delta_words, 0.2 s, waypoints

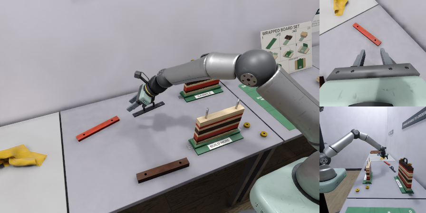R -136 638 707, -71 70 6, 9 1 100, 46. Camera 777, 0 68 74, 100 1 0

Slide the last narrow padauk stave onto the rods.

R left 48 down 21 away 11 cw 3
